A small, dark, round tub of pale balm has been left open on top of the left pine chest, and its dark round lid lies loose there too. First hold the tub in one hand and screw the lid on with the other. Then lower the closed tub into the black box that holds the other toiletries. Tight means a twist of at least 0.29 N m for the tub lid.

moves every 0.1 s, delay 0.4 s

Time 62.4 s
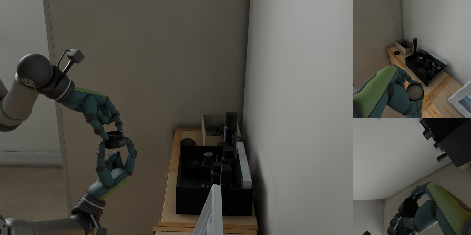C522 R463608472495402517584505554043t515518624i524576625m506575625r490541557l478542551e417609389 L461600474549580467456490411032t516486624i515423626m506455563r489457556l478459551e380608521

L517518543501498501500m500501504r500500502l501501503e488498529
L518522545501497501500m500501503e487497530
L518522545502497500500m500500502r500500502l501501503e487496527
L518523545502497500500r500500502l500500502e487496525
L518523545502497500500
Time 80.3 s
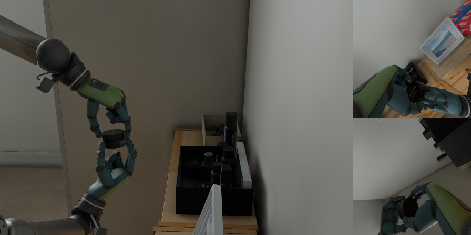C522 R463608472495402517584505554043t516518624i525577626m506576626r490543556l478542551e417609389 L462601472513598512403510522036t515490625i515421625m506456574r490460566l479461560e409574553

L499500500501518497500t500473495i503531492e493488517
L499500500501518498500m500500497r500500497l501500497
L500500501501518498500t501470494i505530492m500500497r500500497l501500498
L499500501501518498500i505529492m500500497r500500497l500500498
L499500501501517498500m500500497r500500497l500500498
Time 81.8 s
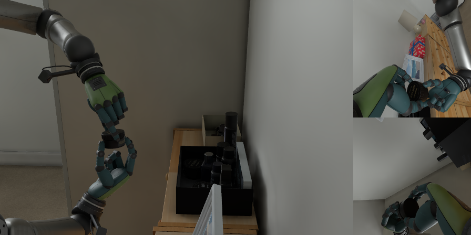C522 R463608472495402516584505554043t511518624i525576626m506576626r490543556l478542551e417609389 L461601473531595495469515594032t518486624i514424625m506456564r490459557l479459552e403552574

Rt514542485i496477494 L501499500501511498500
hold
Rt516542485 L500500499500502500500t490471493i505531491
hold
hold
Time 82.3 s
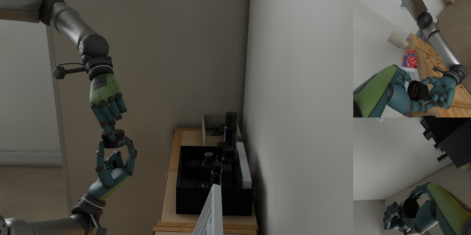C522 R463608472495402517585505553043t509518624i524575625m507576626r490543556l478542551e417610389 L461601473532594487501514599032t522486624i514424625m506455563r490457556l478458551e406543574

Rt512533491i497482496m499483495 L500499500t489471493i506531491
R499499500t504512499i499494499m500494499
Rt500499500i500501500m500501500 L500499500t488471493
R500502500t501499500 L500498500
R501508499t502499500i500501500m500501500 L501493502t495472494
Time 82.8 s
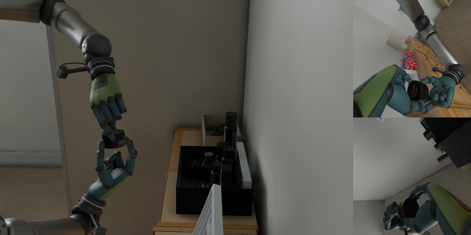C522 R463608472495402517585505553043t511518624i524576625m507576626r490543556l478542551e417610389 L461601473532594486504514599032t521486624i513424625m506455563r490457556l478458551e407543574

R501513497t501499500i500502500m500501500 L504489505501501500500t504472495
R500517492t501494500i500505500m500504500r500499501l500499501 L512495510502500501500t509473495
R498518486t502490500i500510500m500509500r500498504 L522505514503499501500t512472495i500529491
R496514479t503487500i500514500m499513499l501498505 L530514517504498502500e509502492
R494508474t503488500i500513500m499513499r500499507l501499504 L536520520505498502500t509470494e513503488
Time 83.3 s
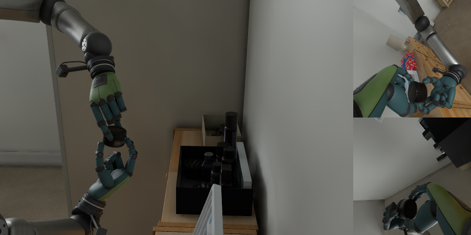C522 R463609472495402517584505554048t511516624i524578626m507579626r490543556l478542551e417610390 L462600473532594486505514599031t505485623i519424626m506455563r490457556l478458551e406543574

R493504473i500507500m500507500l501498504 L539522521506498502500
R494502475t501497500i500501500m500502500r500500504l501499503 L539522521506498502500
R495502480r500500502 L539523522505498502500
R496502485r500500502l500500502 L539523522505498502500
R497501491 L539525523505497502500e517509475
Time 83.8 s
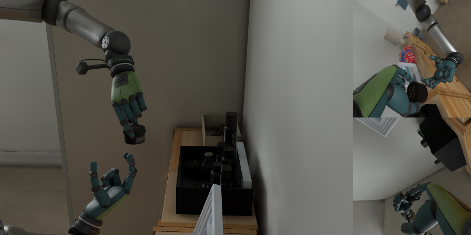C522 R462617463495402517584505554076t514502624i524594626m506593625r490541561l478540555e416609387 L475604481530595492502507600032t512487624i516425625m506455563r490457556l478458551e410543571

L537525521505498501500e517509474
Rl500501501 L533525519503499501500e515513472
L528524517502499500500e513514472
L522520514t505469493i503528492e511511475
L516516510
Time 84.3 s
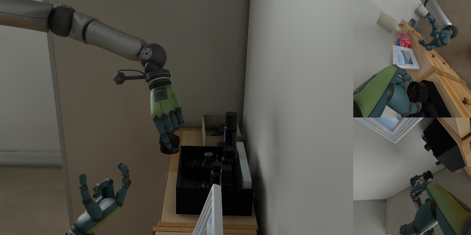C522 R459618454495402517584505554081t515499624i524595626m506595625r490540566l479538559e414608380 L496617493525597502499498600033t514488624i515425625m506455563r490457556l478458551e418549560

L509508505
hold
L500499501501500500500
hold
L500500500t501470494
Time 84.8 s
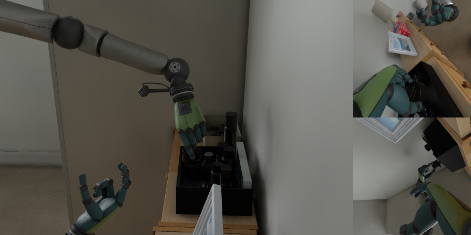C522 R459618454495402516584505554081t515499624i524595626m506595625r490540566l478539560e414608380 L510629501525597505498495600033t516487624i514425625m506455563r490457556l478458551e425556546

hold
L500506500499500499500
L499515500498501498500
L499522500498501497500
L499525500498501497500
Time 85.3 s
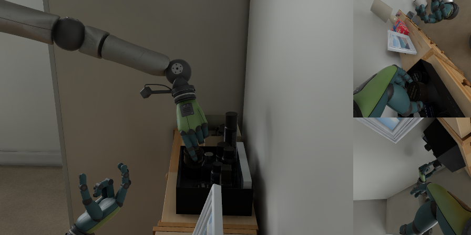C522 R459618454495402517584505554081t515499624i524595626m506595625r490540566l478539560e414608380 L511629502525597506498494600033t517488625i514425625m506455563r490457556l478458551e425556545

L499525500499501498500t500469493
L500525500
L500524500
L500522500
L500518500
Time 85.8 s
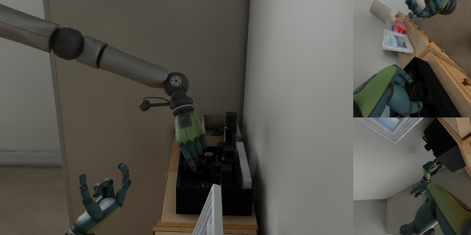C522 R459618454495402517584505554081t515499624i524595626m506595625r490540566l478539560e414608380 L511639502528596503499498600033t516488625i514425625m506455563r490457556l478458551e424562542

L500513500
L500510501
L500508501
L500505499
hold
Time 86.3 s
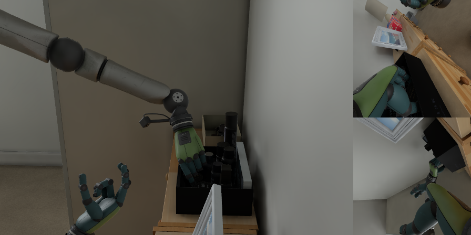C522 R459618454495402516584505554081t515499624i524595626m506595625r490540566l478539560e414608380 L511650502529596502499498600032t515487624i514425625m506455563r490457556l478458551e425568532

hold
Lt502480497i503519496
Lt501495500i501505500
Lt500501500i500499500
Lt500501500i500498500
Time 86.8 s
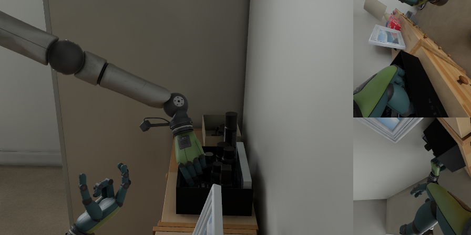C522 R459618454495402517584505554081t515499624i524595626m506595625r490540566l478539560e414608380 L511653502529596502499498600033t514488624i514425625m506455563r490457556l478458551e426568527

Lt500501500i500498500
L500501500t500501500i500498500
Lt500504500i500494500m500501503r500501502l500501501
Lt501502500m500501506r501503503l501503503
Lt501499500i501497500m500500506r500502506l501502505
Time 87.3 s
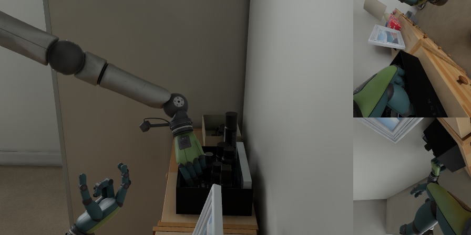C522 R459618454495402517584505554081t515499624i524595626m506595625r490540566l478539560e414608380 L511653502529596502499498600037t514490624i514423625m506455563r490457556l478458551e426569527

Li501499500m500500506r500501504
L500498500t500497500m500500505r500500503l500500502
L500493501r500500502l500500502
L500487501m500500502r500500502
L500481501r500500502e496492527
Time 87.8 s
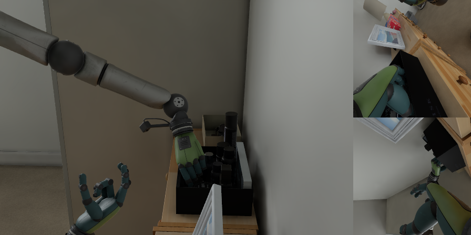C522 R459618454495402517584505554081t515499624i524595626m506595625r490540566l478539560e414608380 L511653502529596502499498600041t515492624i515417625m506456569r490460561l479461555e426569526

L499475500r500500502l501500502e496488529
L497471499r500500502e495486529
L495466497499500500500e494484530
L489463493l500500501e492482534
L480465489e489481535
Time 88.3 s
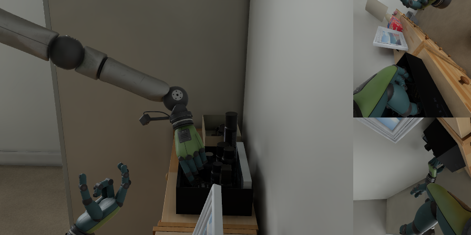C522 R459618454495402517584505554081t515499624i524595626m506595625r490540566l478539560e414608380 L511647502529596503499497600038t515490624i515417625m506456574r490460564l478461558e424567534

L473470485e487482533
L469475482e487483528
L470480483e489485522
L474484485e492487516
L479487488e494489512
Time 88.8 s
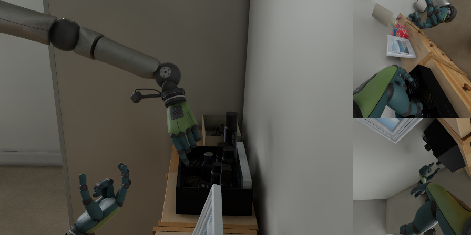C522 R459618454495402517584505554081t515499624i524595626m506595625r490540566l478539560e414608380 L504629498529596503499497600038t515490624i515417625m506456574r490460566l479461560e420558552

L484490491
L492494495
hold
hold
hold
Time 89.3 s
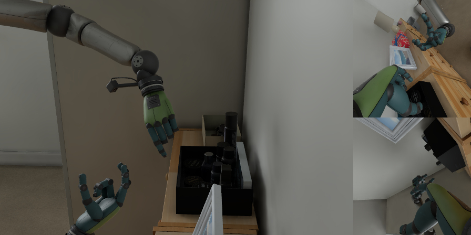C522 R459618454495402517584505554081t515499624i524595626m506595625r490540566l478539560e414608380 L490619491529596503499498600038t515490624i515417625m506456574r490460566l479461560e415550563

hold
hold
hold
hold
hold
